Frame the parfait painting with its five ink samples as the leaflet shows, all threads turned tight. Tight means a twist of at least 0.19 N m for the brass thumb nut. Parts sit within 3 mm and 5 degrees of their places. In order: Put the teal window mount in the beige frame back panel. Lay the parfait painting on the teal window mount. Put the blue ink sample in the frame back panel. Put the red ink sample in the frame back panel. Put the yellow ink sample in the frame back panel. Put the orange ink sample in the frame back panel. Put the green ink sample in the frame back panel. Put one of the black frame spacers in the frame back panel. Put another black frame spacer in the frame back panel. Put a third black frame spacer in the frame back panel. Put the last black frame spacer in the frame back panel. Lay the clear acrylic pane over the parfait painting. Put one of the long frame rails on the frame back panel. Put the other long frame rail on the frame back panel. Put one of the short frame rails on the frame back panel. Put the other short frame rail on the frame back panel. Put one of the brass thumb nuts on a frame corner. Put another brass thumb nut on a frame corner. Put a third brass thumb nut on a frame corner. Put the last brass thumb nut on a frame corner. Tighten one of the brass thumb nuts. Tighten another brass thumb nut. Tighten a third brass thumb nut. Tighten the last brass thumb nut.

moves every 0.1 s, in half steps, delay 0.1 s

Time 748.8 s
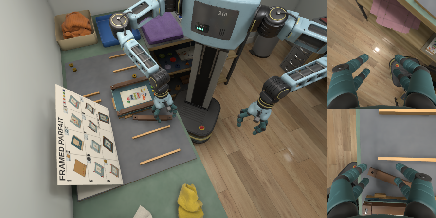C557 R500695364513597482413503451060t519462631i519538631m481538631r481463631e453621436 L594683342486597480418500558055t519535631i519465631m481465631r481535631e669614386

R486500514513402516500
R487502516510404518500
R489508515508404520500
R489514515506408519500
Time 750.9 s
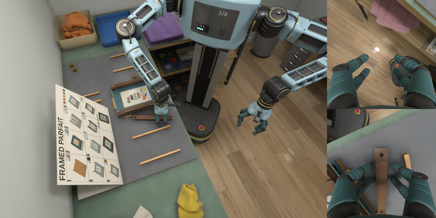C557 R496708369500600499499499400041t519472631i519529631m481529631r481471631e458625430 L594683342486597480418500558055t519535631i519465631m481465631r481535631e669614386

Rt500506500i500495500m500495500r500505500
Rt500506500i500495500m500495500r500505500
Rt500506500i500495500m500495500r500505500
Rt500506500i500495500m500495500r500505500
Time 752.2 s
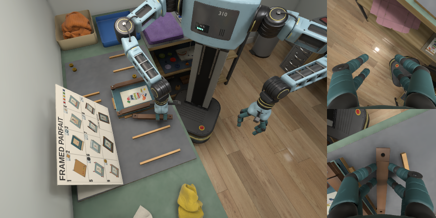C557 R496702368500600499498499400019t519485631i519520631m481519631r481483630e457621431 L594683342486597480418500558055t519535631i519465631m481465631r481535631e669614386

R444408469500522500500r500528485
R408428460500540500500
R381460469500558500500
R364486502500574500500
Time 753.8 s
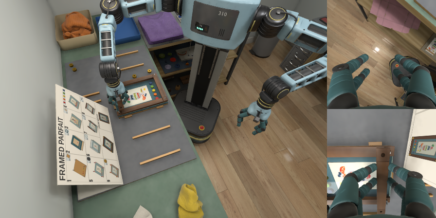C557 R442693385500600499406500467019t519485630i519520631m481519631r481483630e441616459 L594683342486597480418500558055t519535631i519465631m481465631r481535631e669614386

hold
hold
Rt500520491m500468484
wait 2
R488506498502498499500
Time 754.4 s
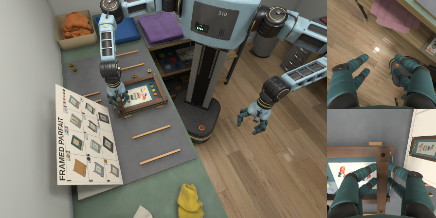C557 R442693385499600499406499467019t519485631i519520631m481519631r481483630e441616459 L594683342486597480418500558055t519535631i519465631m481465631r481535631e669614386

R477512497502496499500
R472518496502496499500
R479518496
R488514498501498502500
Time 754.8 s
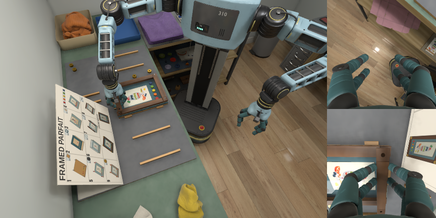C557 R439695384500600501406500465019t519485631i519520631m481519631r481483630e441617457 L594683342486597480418500558055t519535631i519465631m481465631r481535631e669614386

R494510500
R498510501
R501512502500500500500
R501510502
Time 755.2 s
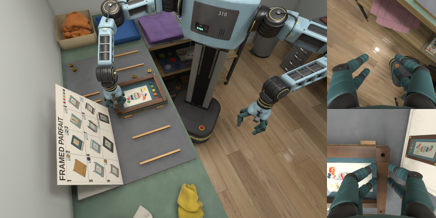C557 R438697384499600501406500465019t519485631i519520631m481519631r481483630e442618456 L594683342486597480418500558055t519535631i519465631m481465631r481535631e669614386

hold
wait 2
R501500502
R498502501
R498508501
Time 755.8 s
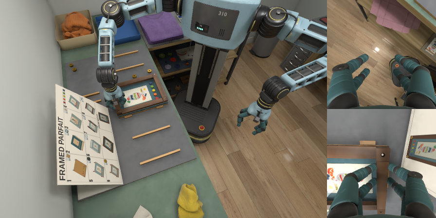C557 R438698384499600501406500465019t519485631i519520631m481519631r481483630e442618456 L594683342486597480418500558055t519535631i519465631m481465631r481535631e669614386

R499510503
R498512501
R498510501
R500508500
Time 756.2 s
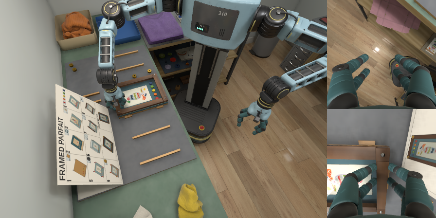C557 R438700384500600501406500465019t519485631i519520631m481519631r481483630e442619455 L594683342486597480418500558055t519535631i519465631m481465631r481535631e669614386

hold
R499502503
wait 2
Rt500510497i500482494m500483494r500515494
Rt499500500i500501500m500501500r500501500
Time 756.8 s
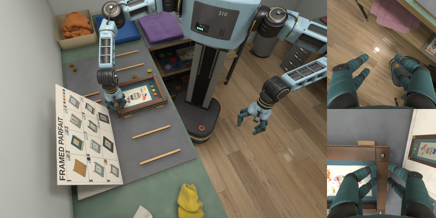C557 R438701384499600501406500465019t519485631i519520631m481519631r481483630e442619455 L594683342486597480418500558055t519535631i519465631m481465631r481535631e669614386

Rt500498500i500502500m500502500r500498500
Rt500496500i500504500m500504500r500496500
Rt500491500i500508500m500508500r500492500
Rt500489500i500508500m500508500r500491500
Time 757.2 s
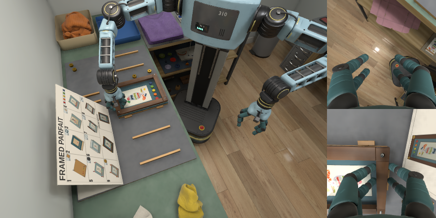C557 R437701384499600501406500465026t518481631i519523631m481522631r481480631e442619455 L594683342486597480418500558055t519535631i519465631m481465631r481535631e669614386

Rt500493500i500503500m500504500r500494500
hold
hold
Rt500501500
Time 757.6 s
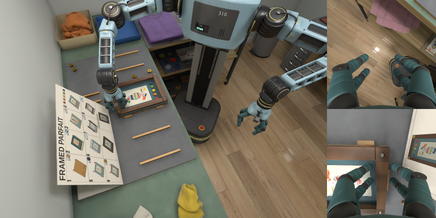C557 R437701384499600501406500465039t518472631i519528631m481528631r481473631e442619455 L594683342486597480418500558055t519535631i519465631m481465631r481535631e669614386

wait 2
R501484502t500490500i500509500m500509500r500490500
R502468506t500490500
R507454521495500498500
R515452546490500496500r500496500
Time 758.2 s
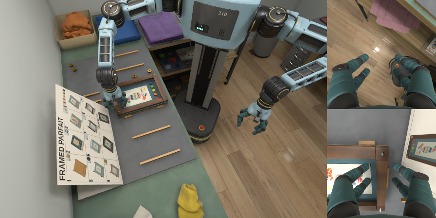C557 R438697384500600500406500465054t518464631i519535631m481535631r481465631e441618457 L594683342486597480418500558055t519535631i519465631m481465631r481535631e669614386

R525458587479500491500
R535466622471502488500
R544476646464502487500
R550484657463502485500
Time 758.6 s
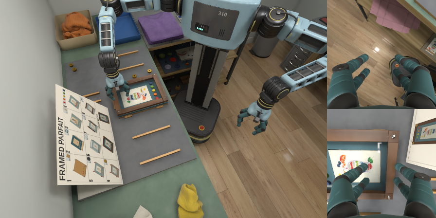C557 R442691401505599485406499465057t518463631i519536631m481536631r481463631e439615483 L594683342486597480418500558055t519535631i519465631m481465631r481535631e670614386

R552494656463502483500
R550502652463502483500e592482696 Le497502499
R547516645463502485500e611482673
R545528633467502488500e615482641
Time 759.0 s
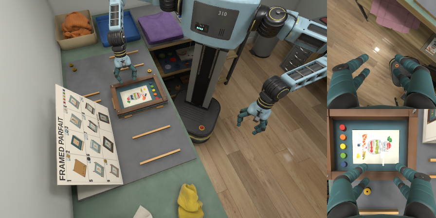C557 R450691427513592464406500467057t518463631i519536631m481536631r481463631e452612518 L594683342486597480418500558055t519535631i519465631m481465631r481535631e669615386

R534542603476502490500e584484588
R521548567484500494500e550496547
R510540535e517500515
hold
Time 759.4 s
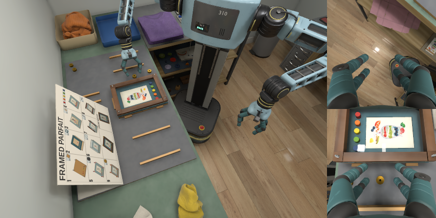C557 R455698441516587453406500467057t518463631i519536631m481536631r481463631e463610529 L594683342486597480418500558055t519535631i519465631m481465631r481535631e669615385

hold
hold
hold
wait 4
R502498499
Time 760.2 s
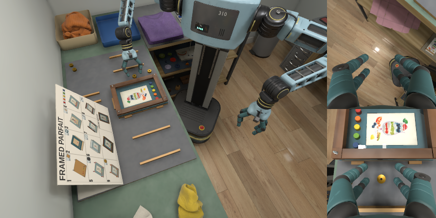C557 R455699441517587453406500467057t518463631i519536631m481536631r481463631e463610529 L594683342486597480418500558055t519535631i519465631m481465631r481535631e669615385

hold
hold
hold
R501518502t500505500i500495500m500495500r500505500
R503536501
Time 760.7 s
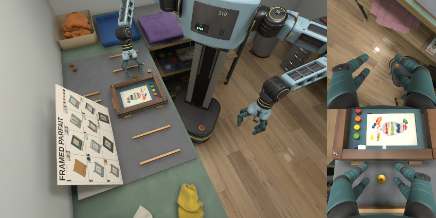C557 R455699441517587453406500467056t518464631i519536631m481536631r481464631e463610529 L594683342486597480418500558055t519535631i519465631m481465631r481535631e669615385

R503544501t500505500i500495500m500495500r500505500
R501536502t500505500i500495500m500495500r500505500
R501524502t500505500i500495500m500495500r500505500
R502512504t500505500i500495500m500495500r500505500
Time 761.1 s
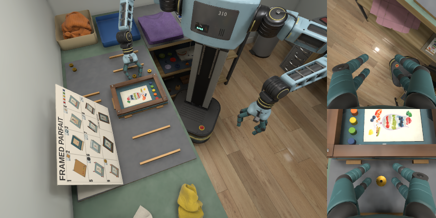C557 R455705441517587453406500467045t518470631i519531631m481531631r481469631e459611526 L594683342486597480418500558055t519535631i519465631m481465631r481535631e669615385

Rt500505500i500495500m500495500r500505500
R501502502500502500500t500505500i500494500m500495500r500505500
R501502502t500505500i500494500m500495500r500505500
Rt500505500i500494500m500495500r500505500
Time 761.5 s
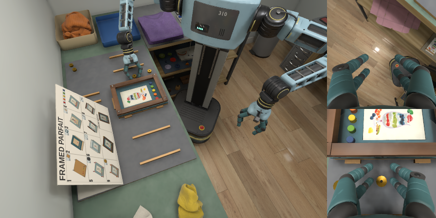C557 R455706441516587453405500467031t518476631i519524631m481526631r481474631e459611525 L594683342486597480418500558055t519535631i519465631m481465631r481535631e669615385

Rt500505500i500494500m500495500r500505500
Rt500506500i500494500m500495500r500505500
Rt500505500i500494500m500494500r500505500
Rt500505500i500494500r500505500
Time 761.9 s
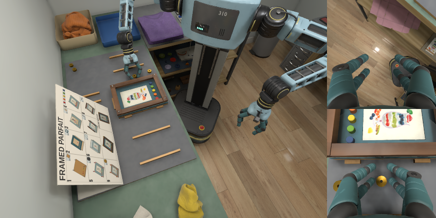C557 R455706441516587453405500468018t518483631i519517631m481523631r481478631e459611526 L594683342486597480418500558055t519535631i519465631m481465631r481535631e669615385

Rt500506500i500494500m500494500r500505500
Rt500505500i500494500m500494500r500506500
Rt500506500i500494500m500494500r500506500
Rt500506500i500494500m500498500r500501500
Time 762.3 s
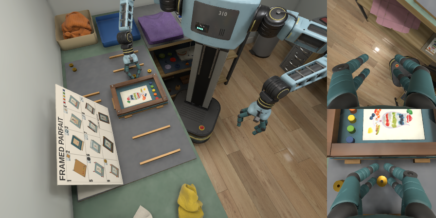C557 R455706441516587453405500468005t518489631i519511631m481521632r481481632e459611526 L594683342486597480418500558055t519535631i519465631m481465631r481535631e669615385

Rt500506500i500494500m500498499r500500499
Rt500502500i500499500m500496499r500504499
R501496502t500502498i500495497m500490497r500509497
R501484502t500505497i500490495m500486496r500514496
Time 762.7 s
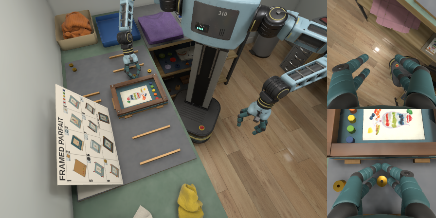C557 R455706441516587453405500468000t518493631i519507631m481520632r481482631e459611526 L594683342486597480418500558055t519535631i519465631m481465631r481535631e669615385

R500466500t500507495i500488493m500483494r500516494
R497448497t500501499i500497498m500492498r500507498e524494520
R483434485i500498499m500493498e520500518
R458428466e499510503
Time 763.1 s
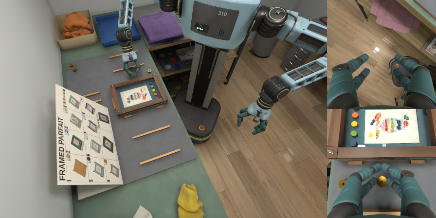C557 R454699440516587453405500468000t518493630i519506630m481519632r481482631e462610529 L594683342486597480418500558055t519535631i519465631m481465631r481535631e669615385

R432434446
R410454429
R398476421
R396492417
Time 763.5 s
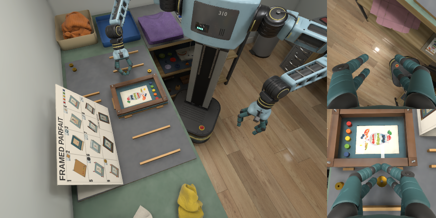C557 R443690431517587453406501467000t518493630i519506630m481519632r481482632e458612525 L594683342486597480418500558055t519535631i519465631m481465631r481535631e669615385

R407500426
R426506442
R452508462
R474506480
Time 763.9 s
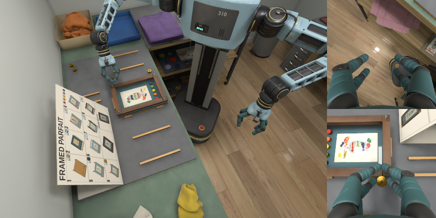C557 R427690418517587453406501467000t518493630i519506630m481519632r481482632e446613509 L594683342486597480418500558055t519535631i519465631m481465631r481535631e669615386

hold
hold
hold
hold
hold
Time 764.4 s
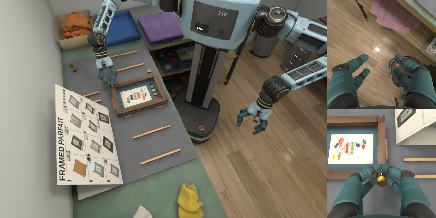C557 R426691417516587453405500468000t518493630i519506630m481519632r481482632e446614507 L594683342486597480418500558055t519535631i519465631m481465631r481535631e669615386

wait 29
R505498491
R510500483
R512500478
R511502480
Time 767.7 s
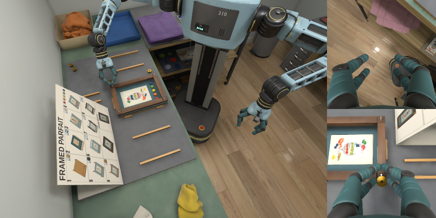C557 R426691415516587453405500468000t518493630i519506630m481519632r481482632e445614506 L594683342486597480418500558055t519535631i519465631m481465631r481535631e669615386

R508502488
R503504497
R503506501
R501508502
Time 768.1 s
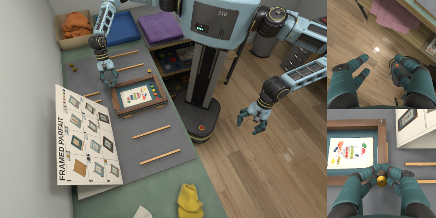C557 R428692413516587453405500468000t518493630i519506630m481519632r481482632e444614505 L594683342486597480418500558055t519535631i519465631m481465631r481535631e669615386

R501508502
R500508500
hold
hold
